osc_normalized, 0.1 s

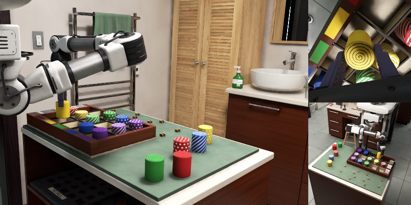R 534 255 133, 0 0 -100, 65 76 0, 47. Base. Camera -63 -834 405, 70 69 -22, 71 -71 3

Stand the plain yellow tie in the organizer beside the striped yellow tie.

[0.002, -0.001, -0.023, 0.000, 0.000, 0.000, 0.18, 0.000, 0.000, 0.000]
